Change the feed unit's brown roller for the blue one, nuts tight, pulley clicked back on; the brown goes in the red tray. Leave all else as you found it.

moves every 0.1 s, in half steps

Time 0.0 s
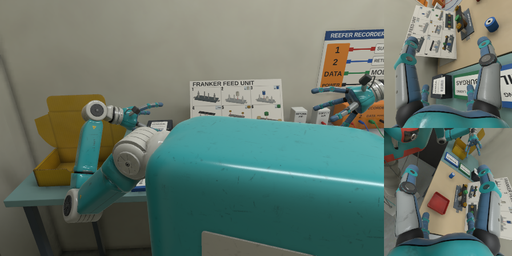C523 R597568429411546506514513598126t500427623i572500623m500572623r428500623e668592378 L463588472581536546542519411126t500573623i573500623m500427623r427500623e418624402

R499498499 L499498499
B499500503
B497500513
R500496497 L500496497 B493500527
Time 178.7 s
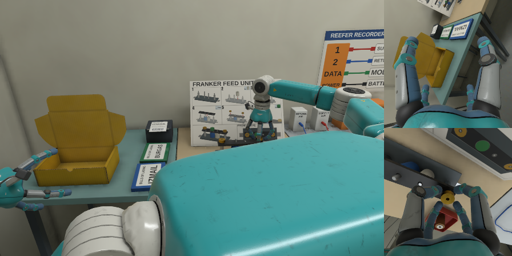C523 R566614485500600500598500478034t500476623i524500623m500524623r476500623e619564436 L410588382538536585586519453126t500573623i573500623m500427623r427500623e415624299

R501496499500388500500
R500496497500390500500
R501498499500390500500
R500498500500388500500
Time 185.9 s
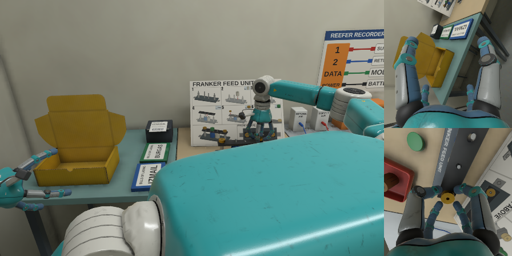C523 R566615485500600500532500595034t500476623i524500623m500524623r476500623e619564436 L410588382538536585586519453126t500573623i573500623m500427623r427500623e415624299

R501496499499388499500
R501496499499388499500t500504500i496500500m500495500r504500500
R499498499500388500500
R499498499500416500500t500504500i496500500r504500500
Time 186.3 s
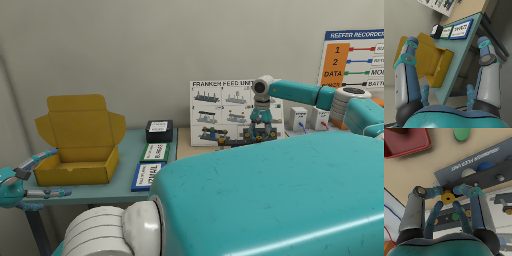C523 R566615485500600499451501587029t500479623i522500623m500521623r478500623e619564436 L410588382538536585586519453126t500573623i573500623m500427623r427500623e415624299

R501496499500462500500t500504500i495500500m500495500r505500500
R501496499500518500500t500504500i495500500m500495500
R501498499500570500500t500505500i495500500r505500500
R500498500500600500500t500502499i496500498m500496498r503500499
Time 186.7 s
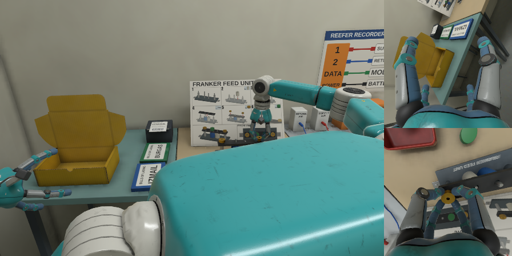C523 R566614485500600499457501590022t500482623i518500624m500518624r482500623e619564436 L410588382538536585586519453126t500573623i573500623m500427623r427500623e415624299

R500498500500610500500t500505497i492500495m500491495r508500496
R501498499500610500500t500509495i486500493m500486493r513500493
R501498499501610501500t500508496i489500494m500489494r511500494
R501496499501610501500i490500495m500490495r509500495
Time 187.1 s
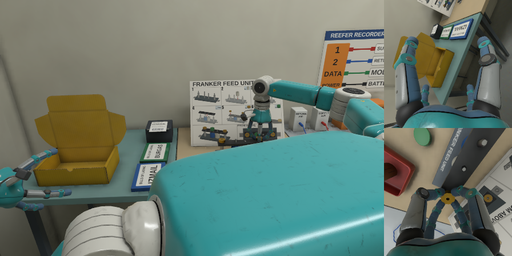C523 R566615485500600499527501596020t500483623i517500622m500517623r483500622e619564436 L410588382538536585586519453126t500573623i573500623m500427623r427500623e415624299

R500496500500612500500t500506497r509500496
R500496500500612500500
R500496500501610501500
R501496499501610501500
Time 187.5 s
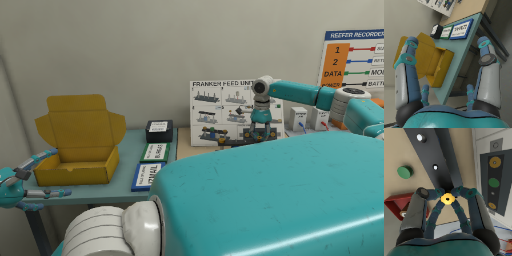C523 R566615485500600499593500536020t500483622i517500622m500517622r483500622e619564436 L410588382538536585586519453126t500573623i573500623m500427623r427500623e415624299

R500496500500610500500t500507497m500489495r511500495
R500496500500612500500i491500496m500490496r510500496
R500496500500612500500
R500496500501610501500t500508496i488500495m500487494r512500494
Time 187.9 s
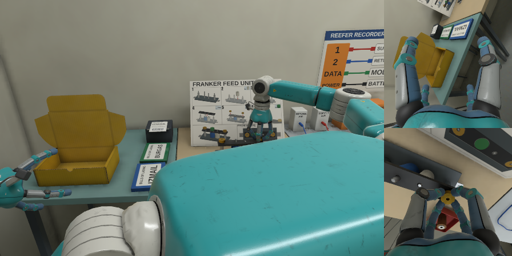C523 R566615485500600499589499455020t500483622i517500622m500517623r483500623e619564436 L410588382538536585586519453126t500573623i573500623m500427623r427500623e415624299

R500496500501610501500t500509496i487500494m500486493r514500493
R501496499500610500500t500510495i486500493m500485492r515500492
R500496500500612500500r514500493
R500496500500612500500t500508496i488500494m500487493r512500494
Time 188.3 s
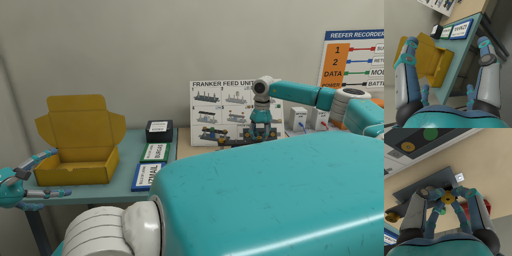C523 R566615485500600499527499404020t500483622i517500622m500517622r483500622e619565436 L410588382538536585586519453126t500573623i573500623m500427623r427500623e415624299

R501496499500610500500t500506497i490500496m500489495r510500496
R500496500500610500500t500508496i488500494m500487493r512500494
R500496500500610500500t500507497i490500495m500489495r510500495
R501496499501610501500
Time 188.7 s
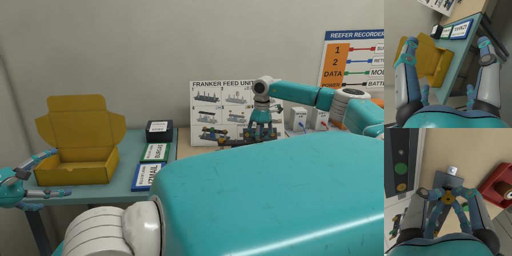C523 R566615485500600499448499415020t500483622i517500622m500517622r483500622e618565436 L410588382538536585586519453126t500573623i573500623m500427623r427500623e415624299

R501496499501612501500t500508496i488500494m500487493r512500494
R501496499500612500500t500507497i490500496m500489495r510500496
R501496499500610500500
R501496499500610500500t500506497m500490495r509500496
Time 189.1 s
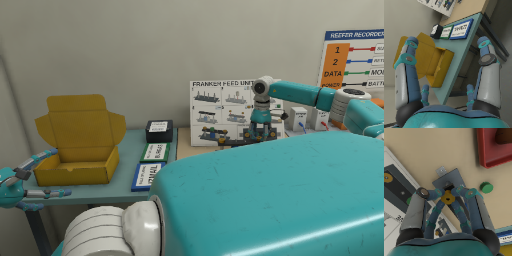C523 R566615485500600500402500481020t500483622i517500623m500517623r483500622e619565436 L410588382538536585586519453126t500573623i573500623m500427623r427500623e415624299

R501496499500610500500
R501496499500588500500t500503499i495500498m500495498r505500498
R501496499500546500500t500500501i499500500m500499500r501500500
R501496499500514500500t500498500i501500500m500501500r498500500
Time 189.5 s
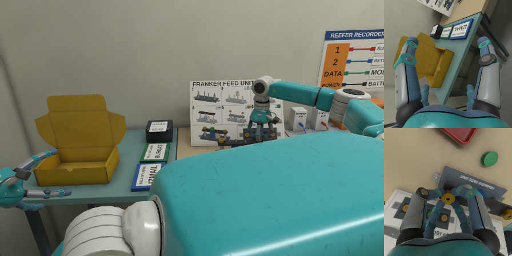C523 R566615485501600500409501540022t500482623i518500623m500517623r483500623e619565436 L410588382538536585586519453126t500573623i573500623m500427623r427500623e415624299

Rt500497500i503500500m500502500r497500500
Rt500496499i504500499m500504499r496500499
Rr496500500
Ri503500500m500504500
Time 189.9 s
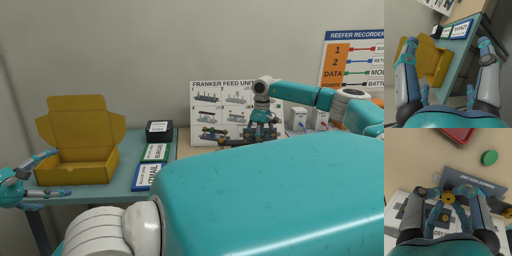C523 R566615485501600500409501541029t500478622i521500622m500521622r479500622e619565436 L410588382538536585586519453126t500573623i573500623m500427623r427500623e415624299

Rt500498501i503500501r497500501
R500498500500476500500
R500498500500432500500
R500496497500400500500t500499500m500501500
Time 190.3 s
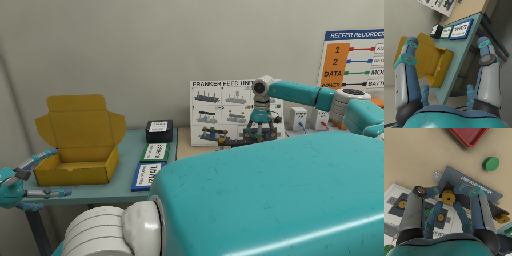C523 R566615485501600500402501519033t500476623i524500623m500523623r477500623e618565436 L410588382538536585586519453126t500573623i573500623m500427623r427500623e415624299

R500496497500390500500
R501498499500388500500
R500498500500388500500
R500498500500390500500
